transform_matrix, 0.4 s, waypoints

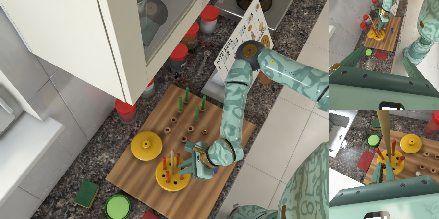R 465 -111 260, 61 10 -79, 16 -99 0, 10. L 402 261 511, 7 -74 -67, -88 27 -39, 110. Camera 441 228 1325, 10 -46 -88, -99 -14 -3
right matrix: 0.775 0.161 0.611 0.465 0.127 -0.987 0.100 -0.111 0.619 0.000 -0.785 0.260; gripper: 0.010
left matrix: -0.472 -0.879 0.069 0.402 -0.613 0.271 -0.743 0.261 0.634 -0.392 -0.666 0.511; gripper: 0.110

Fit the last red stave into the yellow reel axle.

right matrix: 0.774 0.170 0.610 0.465 0.133 -0.985 0.105 -0.112 0.619 0.000 -0.786 0.260; gripper: 0.023
left matrix: -0.472 -0.879 0.068 0.403 -0.613 0.271 -0.743 0.261 0.634 -0.392 -0.666 0.511
